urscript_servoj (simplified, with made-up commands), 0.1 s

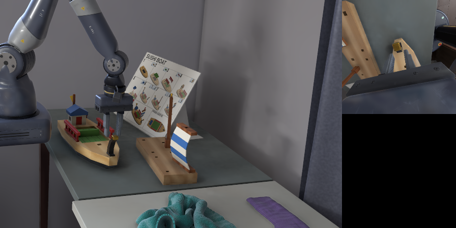R joints 31 33 115 0 32 -123, 338 -167 129, 0 0 -100, -100 -4 0, 29. Torso joints 577. Base. Camera -253 -1737 689, 43 86 -28, 90 -43 8
servoj([0.5402, 0.5777, 2.0117, 0.0001, 0.5527, -2.1499])
rq_move(188)
set_torso([0.577])
set_base([0.000, 0.000, 0.0000])

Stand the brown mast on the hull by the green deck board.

servoj([0.4448, 0.5373, 2.0095, -0.0833, 0.5756, -1.9720])
set_base([0.000, 0.000, -0.0002])
